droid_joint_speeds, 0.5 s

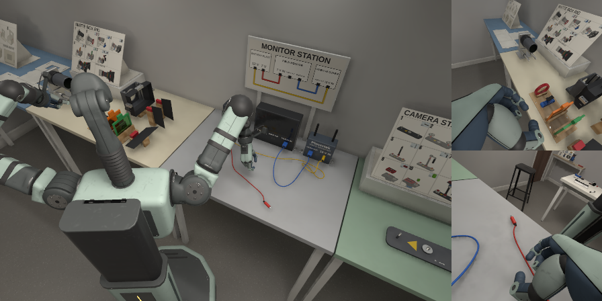R joints 143 30 2 105 70 -47 150, 321 -451 74, 2 -45 -89, -93 33 -19, 13, tips 14 22 91, 14 57 91, 5 36 62, -8 34 55. L joints 170 64 50 110 79 -13 29, 472 333 314, 44 -60 -67, -54 -77 33, 11, tips 15 -23 91, 15 -56 92, 5 -37 62, -8 -33 56. Torso joints 623. Base. Camera -449 -289 955, 70 -3 -71, -3 -100 1

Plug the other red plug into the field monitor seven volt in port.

[-0.07, 0.10, -0.29, -0.05, 0.01, -0.30, 0.23, 0.84, 0.000, 0.000, 0.000, 0.000, 0.000, 0.000, 0.000, 0.000, 0.000, 0.000, 0.000, 0.000, 0.00, -0.01, 0.00, -0.01, 0.00, -0.01, 0.00, 0.86, 0.000, 0.000, 0.000, 0.000, 0.000, 0.000, 0.000, 0.000, 0.000, 0.000, 0.000, 0.000, -0.002, 0.000, 0.000, 0.000]
